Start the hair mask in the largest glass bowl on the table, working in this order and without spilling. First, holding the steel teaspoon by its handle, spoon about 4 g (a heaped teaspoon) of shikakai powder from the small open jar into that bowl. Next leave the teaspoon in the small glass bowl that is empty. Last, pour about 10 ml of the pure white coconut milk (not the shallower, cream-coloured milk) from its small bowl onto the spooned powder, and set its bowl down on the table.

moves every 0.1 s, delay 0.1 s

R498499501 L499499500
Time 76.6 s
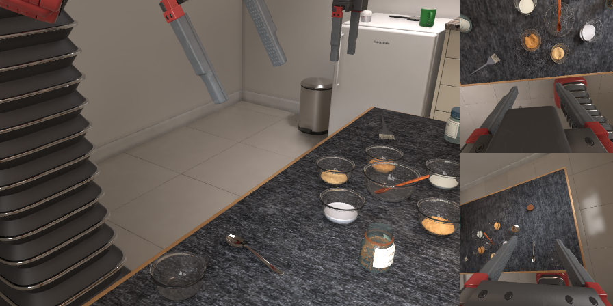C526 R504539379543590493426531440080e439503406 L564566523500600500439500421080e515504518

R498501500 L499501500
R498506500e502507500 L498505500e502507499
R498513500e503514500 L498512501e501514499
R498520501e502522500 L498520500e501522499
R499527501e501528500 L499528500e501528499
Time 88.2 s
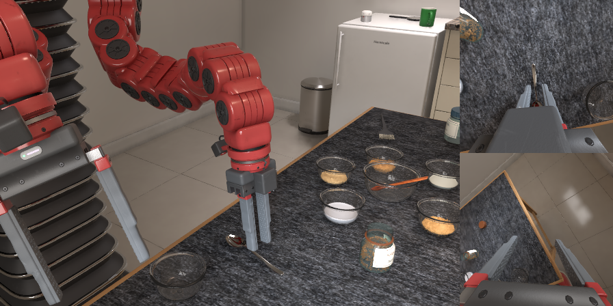C526 R466578342538590479410531469080e414542389 L510624416511599489427500431022e480565467

L502518500
L501511500
hold
hold
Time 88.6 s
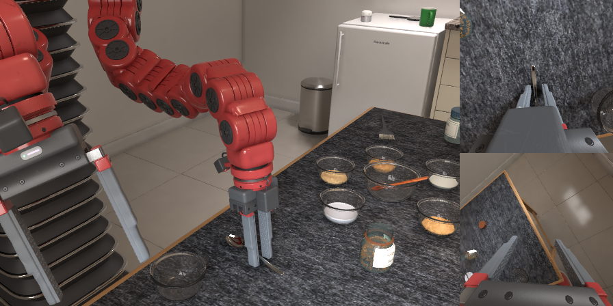C526 R466578342538590479410531469080e414542389 L510631416510599489427500431022e479569467

hold
L500500501500500500497
hold
hold
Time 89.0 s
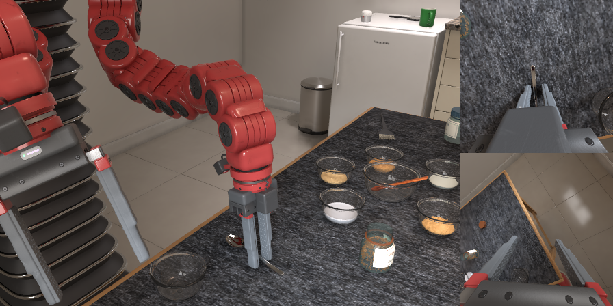C526 R466578342538590479410531469080e414542389 L510632416510599489427500431022e479569467

hold
L499500501499500500497
hold
L499500501499500500497
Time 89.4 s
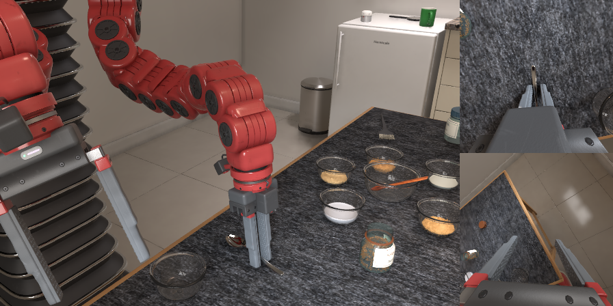C526 R466578342538590479410531469080e414542389 L510632416511599489427500431017e479569467

hold
L498500500500500501497
hold
L498500500500501501497
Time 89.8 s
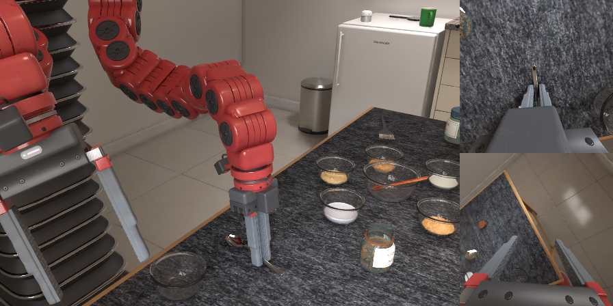C526 R466578342538590479410531469080e414542389 L511632416511599489428500431011e479569467

hold
L499500501500500500497
hold
hold
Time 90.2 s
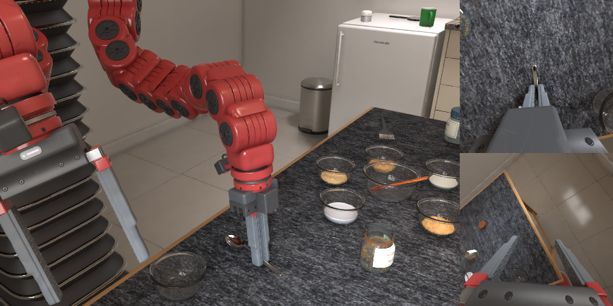C526 R466578342538590479410531469080e414542389 L510632416510599489427500431006e479569467

hold
L499488500
L500476500499500500500e500484498
L506458499497500498500e503475500
L513448498495500496500
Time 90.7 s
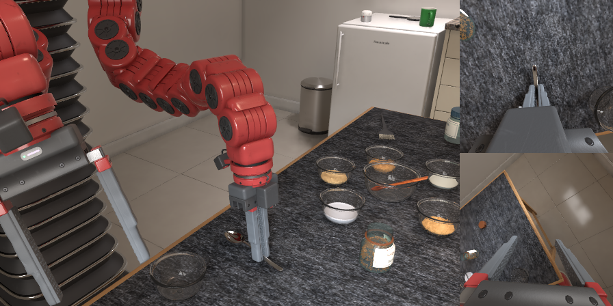C526 R466578342538590479410531469080e414542389 L510628416510599488427500431006e479568467

L525447496491499492500
L537453495487499488500
L544463493485499486500e520501522
L549470493483499484500e522510524
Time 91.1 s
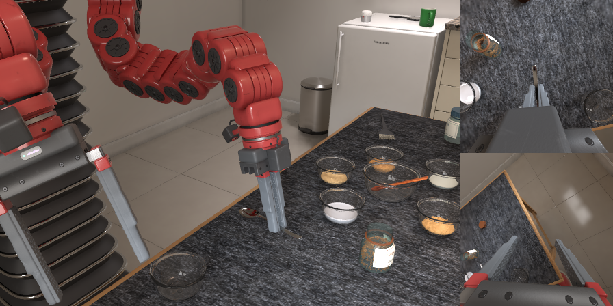C526 R466578342538590479410531469080e414542389 L519612414520596478428500431006e482560470

L550473492482499484500
L549476492482499484500
L549474492482499483500
L549475492482499483500e512516520
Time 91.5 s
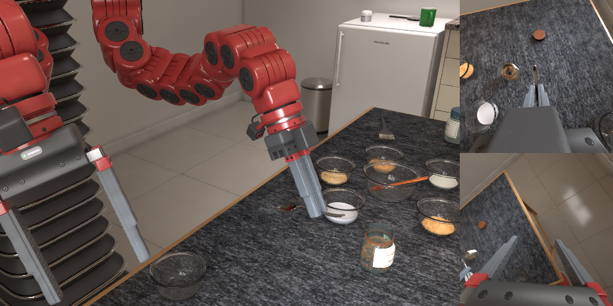C526 R466578342538590479410531469080e414542390 L535603411537585462428499430006e488563478

L549475493482499483500
L549475493482499483500
L549474493482499483500
L548474493482499483500
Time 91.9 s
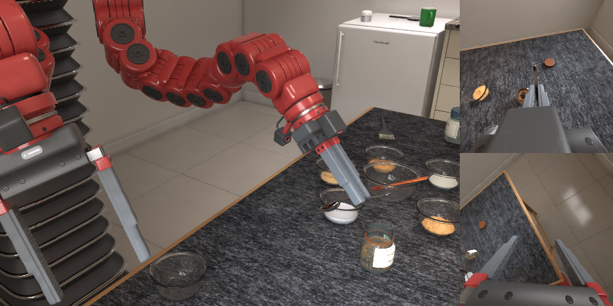C526 R466578342538590479410531469080e414541390 L551595408551568447429499429006e492567484

L542478495482499483500
L535482497482499483500
L524490500482499482500
L514497502482499482500
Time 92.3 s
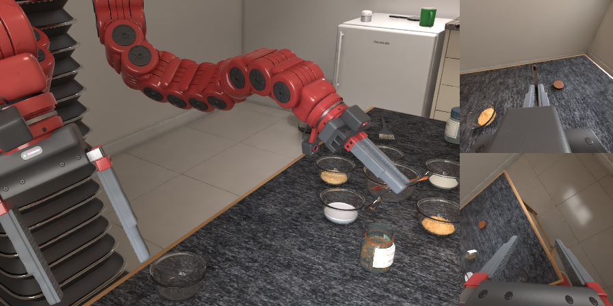C526 R466578342538590479410531469080e414541390 L565589406562546437430498429006e494572487

L505504504484499483500
L499505505486500485500
L496505504491501490500
hold
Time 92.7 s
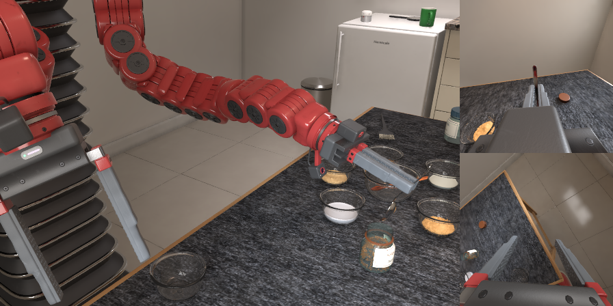C526 R466578342538590479410531469080e414541390 L567590407569523432430499428006e491582493

L498500501
L499499500499500499500
hold
hold
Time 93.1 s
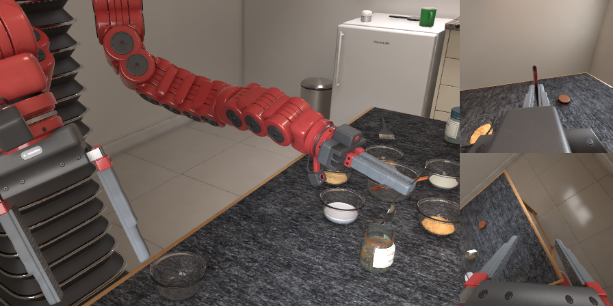C526 R466578342538590479410531469080e414541390 L567590407569519431429499429006e490585495

hold
L498502504497501498500
L496504507494502496500
L496507509493503494500
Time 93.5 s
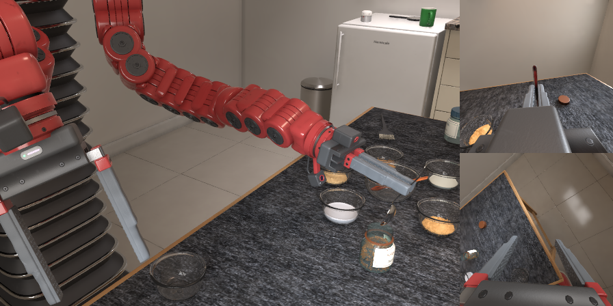C526 R466578342538590479410531469080e414541390 L567591407569517430429499429006e490585495

L495508508493503493500
L495510507494502494500
L494511505494501495500
L495512504495500496500
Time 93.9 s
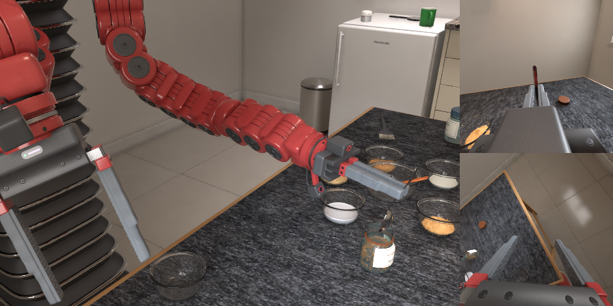C526 R466578342538590479410531469080e414541390 L565594410568507427427499431006e488592499

L495511503496500496500
L496511502
L498512501
L499513501
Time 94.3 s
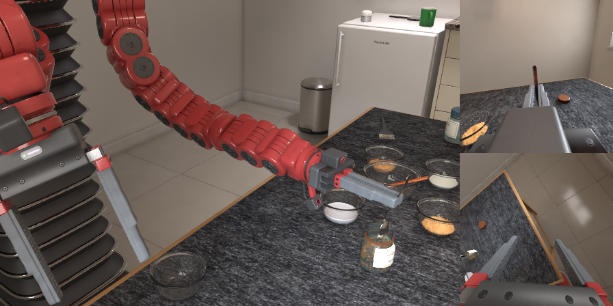C526 R466578342538590479410531469080e414541390 L564598411569502427427498431006e485600499

L500514500500501500500
L500515499502501502500
L500518499504501505500
L500524500507500507500
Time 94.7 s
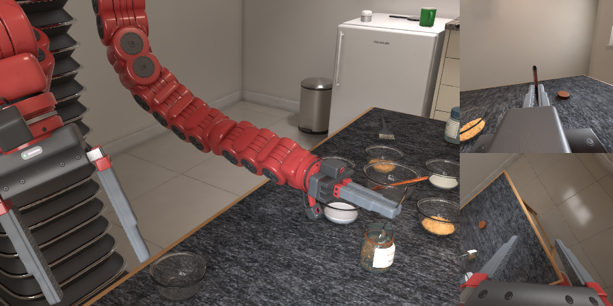C526 R466578342538590479410531469080e414541390 L564603410568503427427498432006e484602498

L502512500507499508500
L505503501507498507500
L505497500507498508500e506473492
Re502501500 L502499498508499508500e505478491
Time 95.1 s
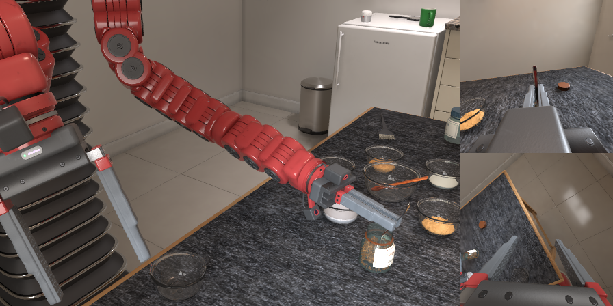C526 R466578342538590479410531469080e414541390 L565608410568514428427498431006e486595498

L500503498508501509500
L498505498509501509500
R499498501 L499502499508501509500
L500500498508500509500
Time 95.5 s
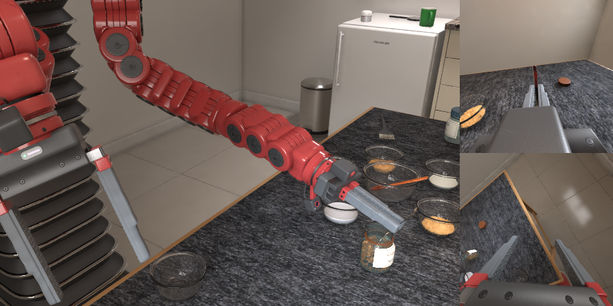C526 R466578342538590479410531469080e414541390 L566610409566528430428497431006e488590496

L501499498508500509500
L503497497509500509500
R499499501 L504496496509500509500
R499499501 L505493496508500509500
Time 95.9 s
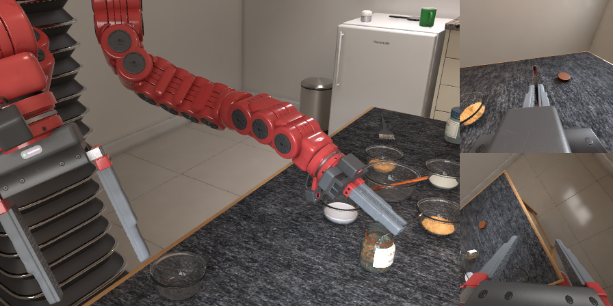C526 R466578342538590479410531469080e414541390 L567610408562540433428496431006e490585492

L504492496507500508500
L503488497506500506500
L502487498
L502485498502500502500
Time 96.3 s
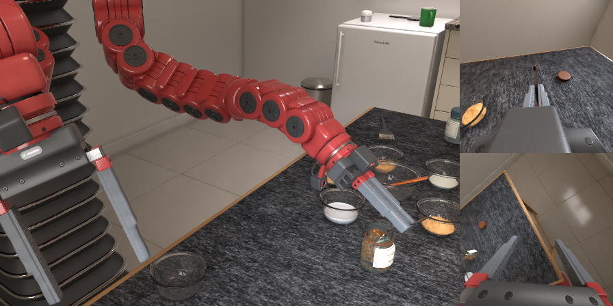C526 R466578342538590479410531469080e414541390 L568607407558551436428496430006e493579486

L503484498
L504485498502500502500
L504488498504500504500
L505492497505500506500e503473476
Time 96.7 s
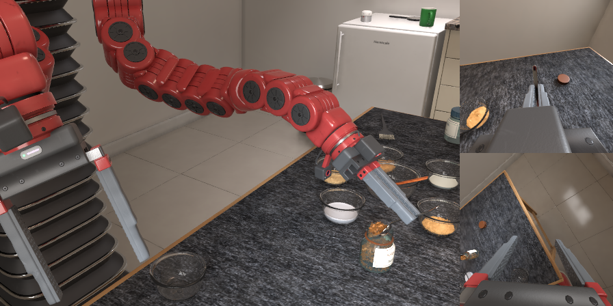C526 R466578342538590479410531469080e414541390 L570603406557553437428496430006e494574483

L505494496507500508500e505468471
L504498497508499509500e504465469
L504498497508499509500e506461467
L505499497508499509500
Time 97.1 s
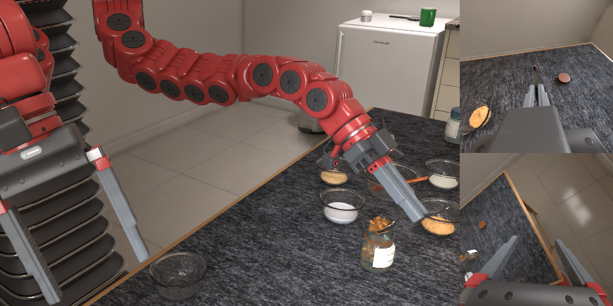C526 R466578342538590479410531469080e414541390 L572602404553562442429494430006e496565476

L504498496509500509500
L503499494508500510500
L503495494508501509500
L501493496507501506500e521452485
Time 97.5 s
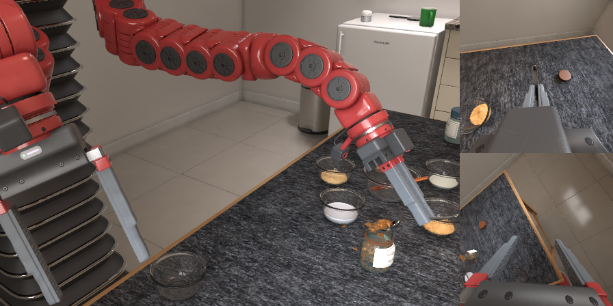C526 R466578342538590479410531469080e414541390 L574602402546572448430493429006e499551466

Le513470492
L499494501
hold
hold
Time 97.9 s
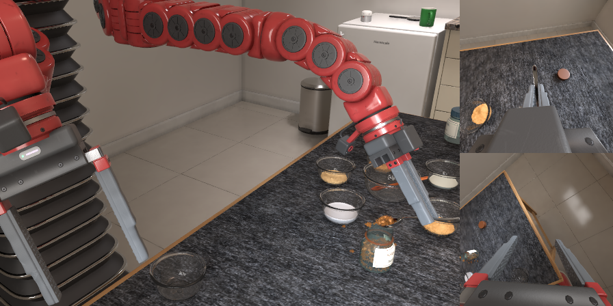C526 R465578342538590479410531469080e414542390 L574601401542576451430494429006e503539462

hold
hold
hold
hold
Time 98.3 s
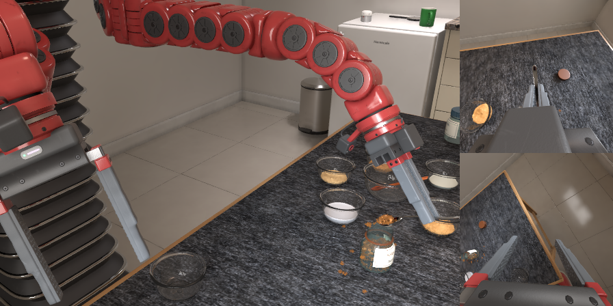C526 R466578342538590479410531469080e414542390 L574601401542577452430494429006e504539462

L499498502
hold
hold
hold
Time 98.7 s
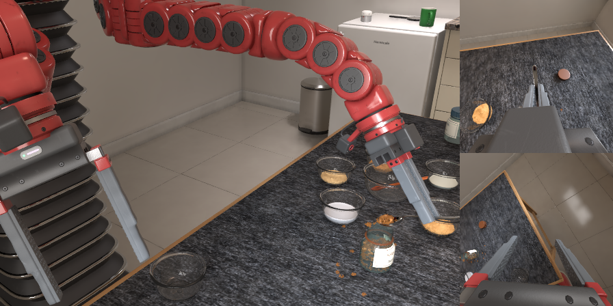C526 R466578342538590479410531469080e414542390 L574601401542577452430494429006e504539462

hold
L504496512
L509493523
L514490533
L515489537
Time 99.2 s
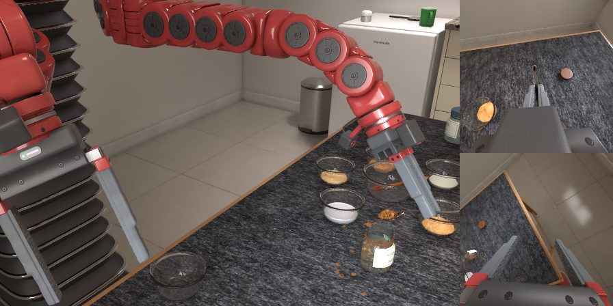C526 R466578342538590479410531469080e414542390 L576600405542576451430494429006e504539464

L516491541500499500500
L518491543500498500500
L521493546499495499500
L523494550499493499500
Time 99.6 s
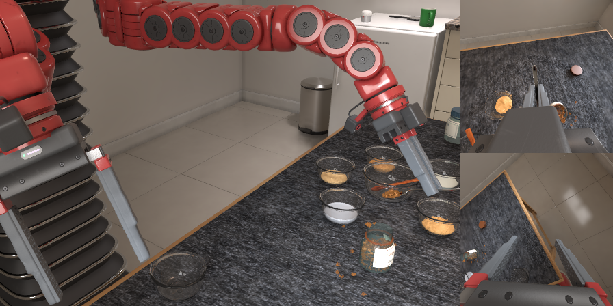C526 R466578342538590479410531469080e414542390 L582597418543576452431494428006e506539471

L525498554499490499500
L526500557500489499500
L526502557500488499500
L526502557500487499500
